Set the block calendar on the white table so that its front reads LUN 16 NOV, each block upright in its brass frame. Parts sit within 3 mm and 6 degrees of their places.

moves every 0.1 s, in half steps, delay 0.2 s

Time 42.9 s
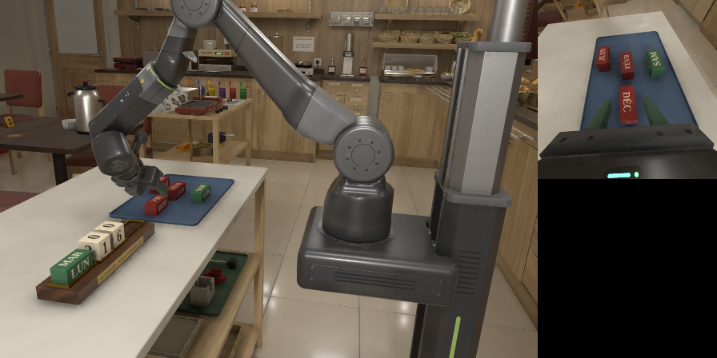C518 R427600528516564575598500479056e469483483

R502522510500498500500
R504534517
R508540521
R505534518
R504524511
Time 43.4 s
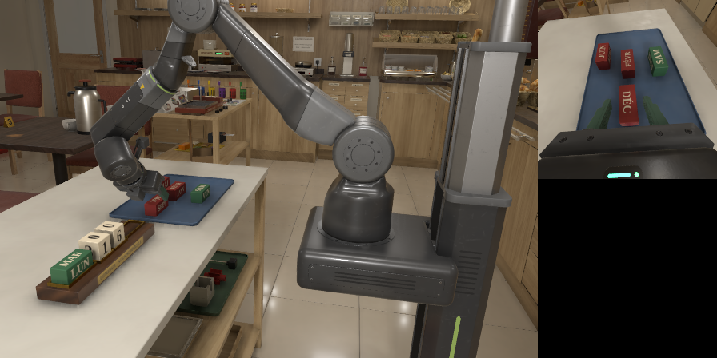C518 R428606531515564575598500480056e466487485

R503510505
hold
hold
R501500498500500500460
R501500498500500500460
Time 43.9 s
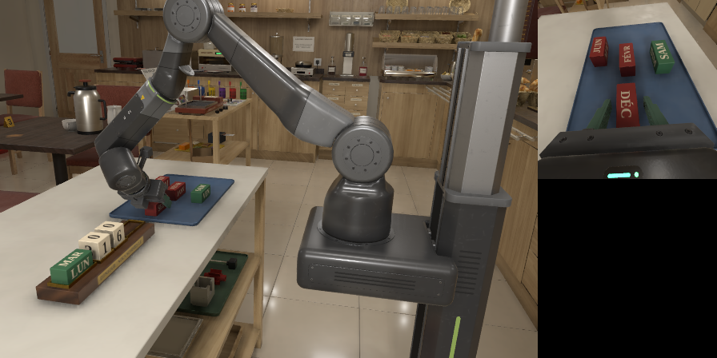C518 R428610533515564575598500480056e465490486

R500498500502500501460
hold
R503498500500500500466
hold
hold
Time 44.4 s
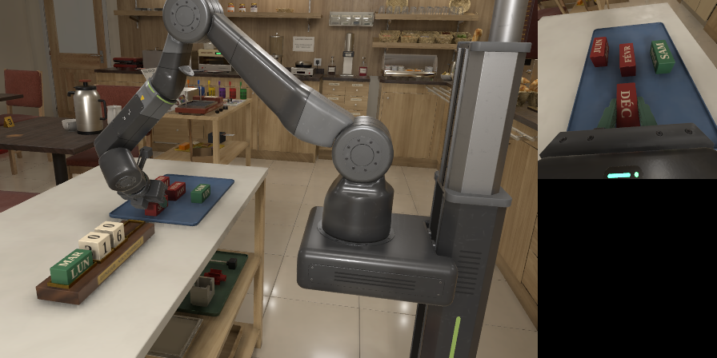C518 R428611533515564575598500480033e465490486

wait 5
R500500497
hold
hold
hold
R503484500500498500500
R501470498500494500500
R503468497498484499500
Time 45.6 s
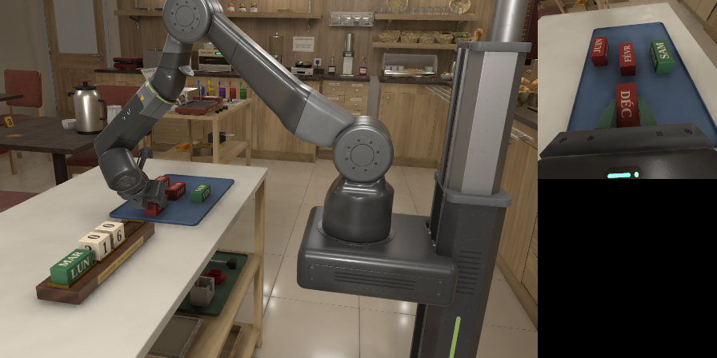C518 R428610533515564575598500481033e465489486

R502472494497472497500
R501474493494466498500
R499474492494464498500
R501476490496464499500
R501476487496464499500
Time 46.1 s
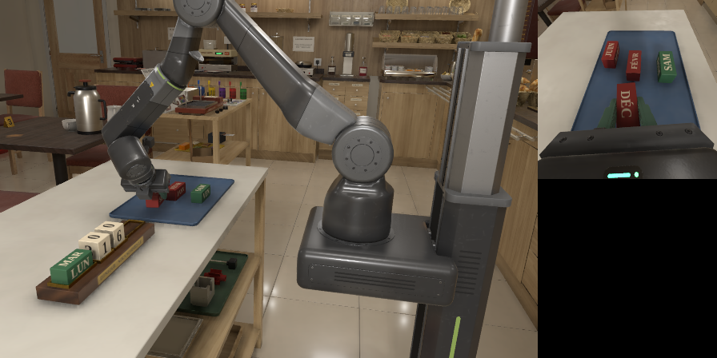C518 R428603532499566575600498503033e473479484

R501478487495464496500
R499478486495464496500
R499480483496464499500
R500482482496464499500
R500484479497464497500
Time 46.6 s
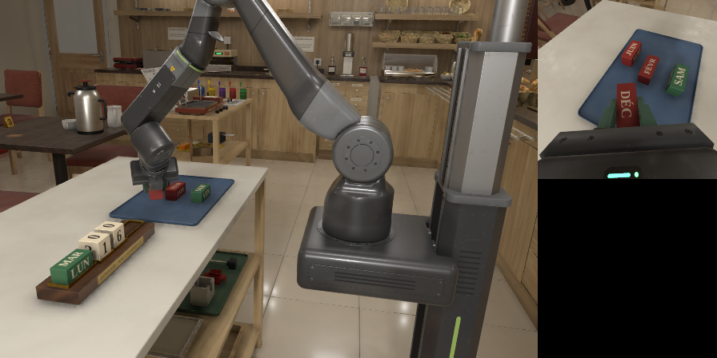C518 R427597528476570568593496537033e483470483

R497484479497464497500
R499484480496464499500
R500486479496462499500
R499488477496462499500
R499490477496464499500
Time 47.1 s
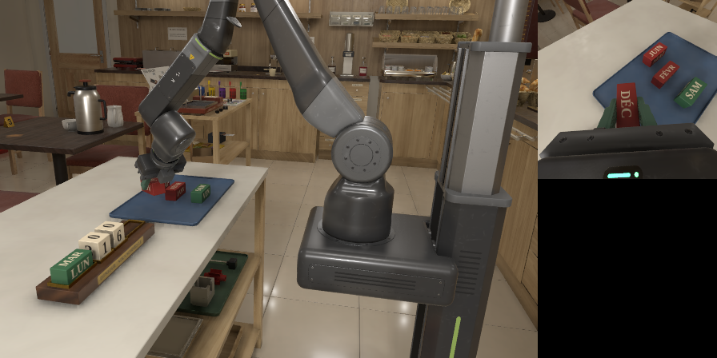C518 R427593523456572553575497566033e491463483

R499490477496464499500
R500490476497464500500
R500490476497464500500
R498490475497462500500
R497492476497462500500
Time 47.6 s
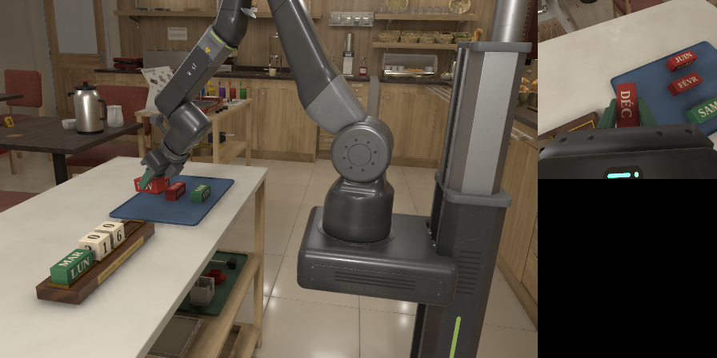C518 R426591516441574532547499588033e497460485

R498492475497464500500
R498492475497464500500
R498494475497464503500
R499494477497464503500
R499494477497464503500
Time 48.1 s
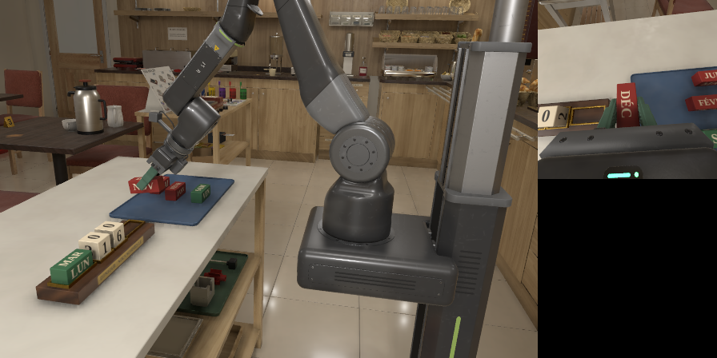C518 R425589510434575508513501599033e499459488

R498496475497462503500
R498496475497462503500
R498496475497464503500
R498498475499464504500
R498498475499464504500
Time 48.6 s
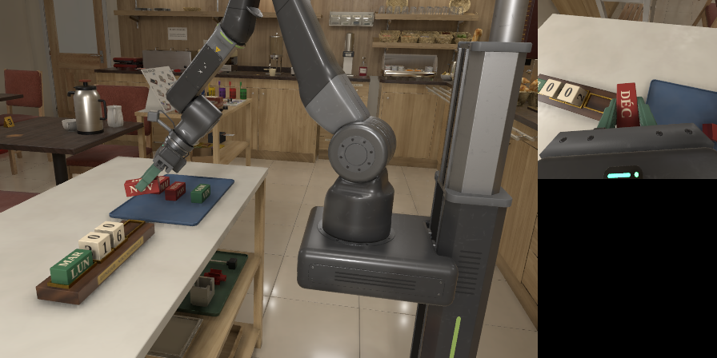C518 R424588503434573483478503598033e499460491

R498498475497464503500
R500498473497462503500
R498498475497462503500
R498498475497464503500
R498500475499464504500
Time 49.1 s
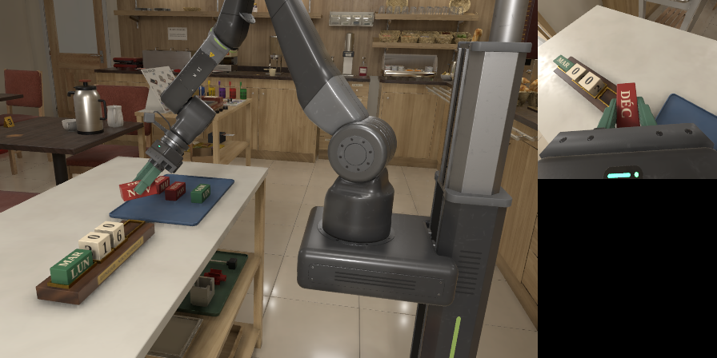C518 R423588496442570459446504584033e494464495

R498500475499464504500
R498500475497464503500
R498502475496464505500
R498502475496464505500
R497502476496464505500
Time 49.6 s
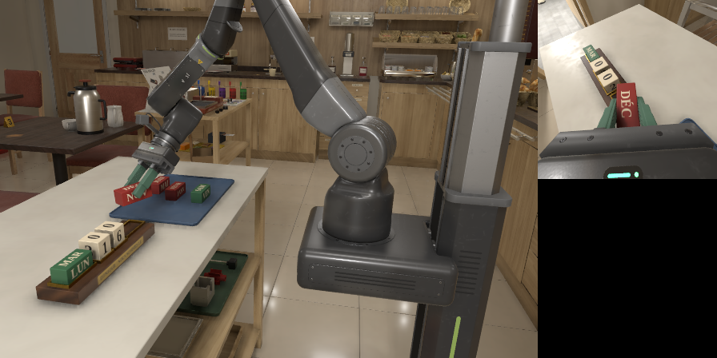C518 R422588490457568440420503560033e488469496

R499504477499464504500
R499506477499464504500
R499506477497468503500
R500506484497476503500
R501506493499484502500
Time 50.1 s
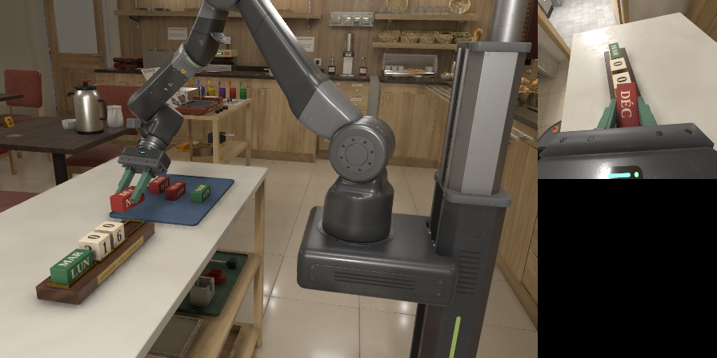C518 R422590484478565427405501530033e480476496

R501502496499492502500
hold
R503498500500500500500
hold
R500500500
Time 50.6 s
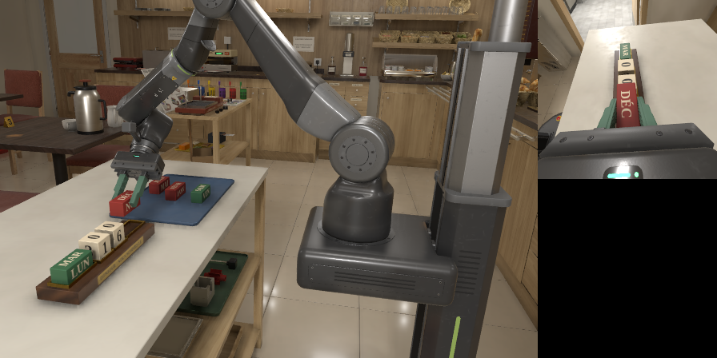C518 R421591482485564424402500520033e478478496

R500510500
R502524501
R502538501
R503544500503500500500
R503538500
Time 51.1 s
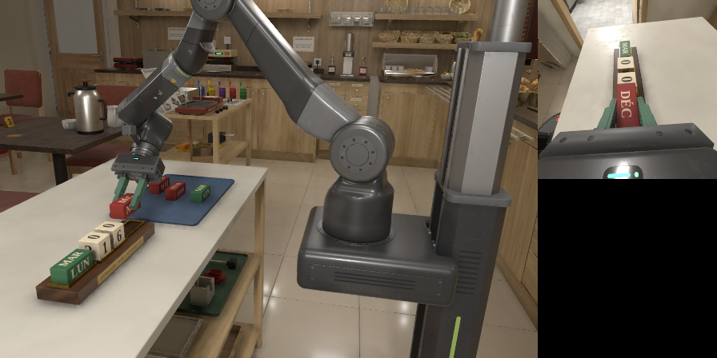C518 R421595482485564425402500520033e475481497

R503526500
R502518501
R501514498
R501508498
hold
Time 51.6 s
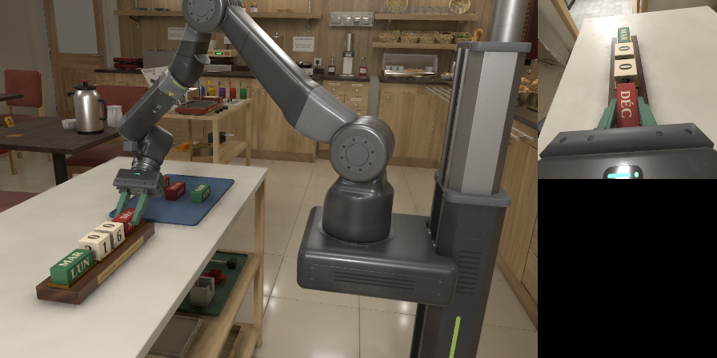C518 R422604483485565425402500520033e472486499

hold
R501500498500500500513
hold
hold
hold
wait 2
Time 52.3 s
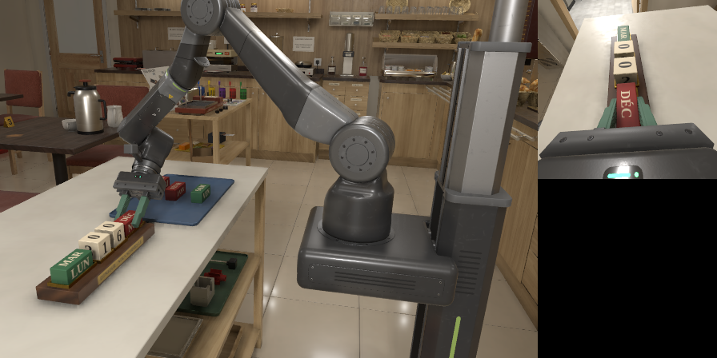C518 R421604483485564425402500520047e472486499

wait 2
R503484505
R505470515
R510450525502500501500
R517436529
R538430520500502503500
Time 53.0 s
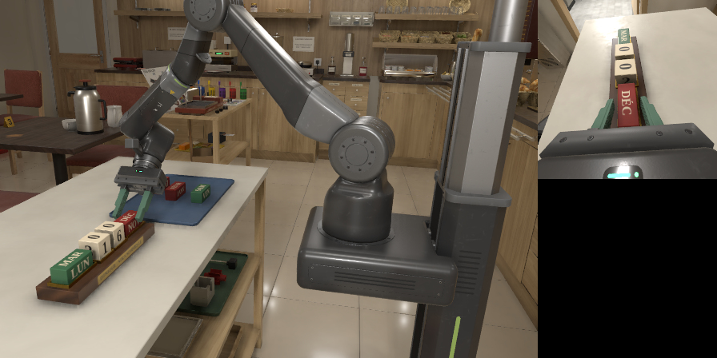C518 R422598486485564425402500520046e475482499

R558434506500502503540
R574450488500500500540
R582470473500498497540
R580484467500498497540
R574492467498498499537
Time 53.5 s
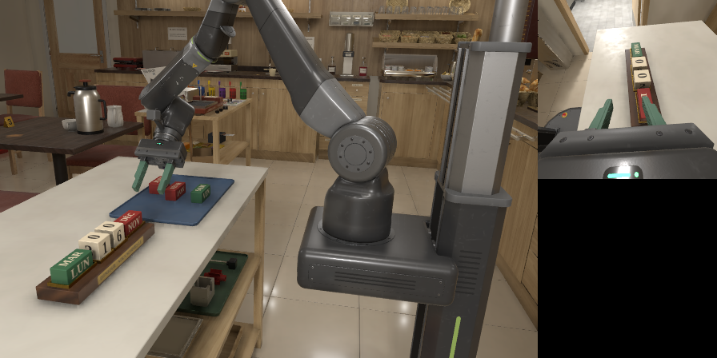C518 R438584486484565425402499521073e490468497

R559494472
R538496481
R519498490
hold
hold
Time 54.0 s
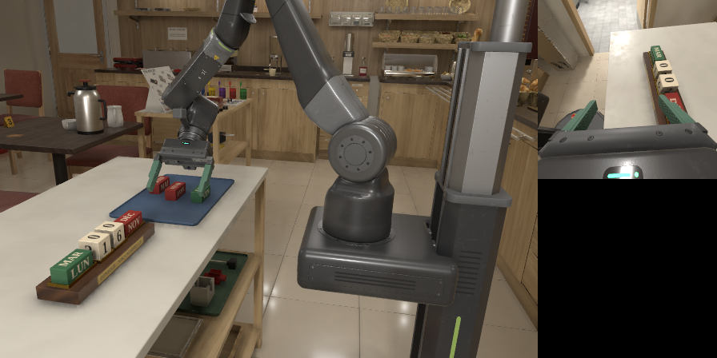C518 R452582480484564425402500520110e496463494

hold
hold
hold
hold
hold
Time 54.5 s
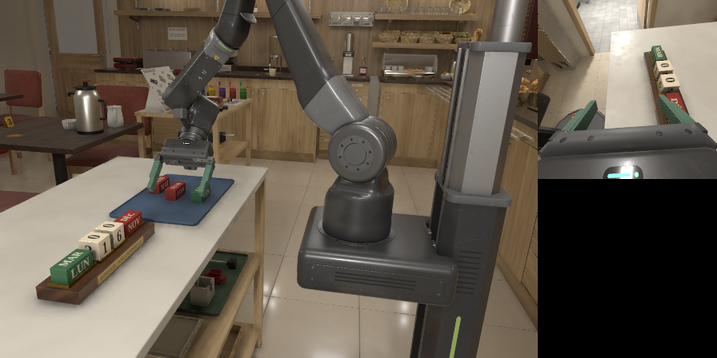C518 R452582480485564425402500520110e496463494

hold
hold
hold
hold
hold
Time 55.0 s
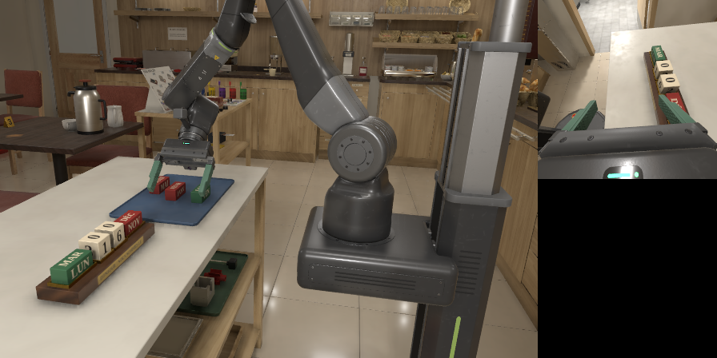C518 R451582480485564425402500520110e496463494

done
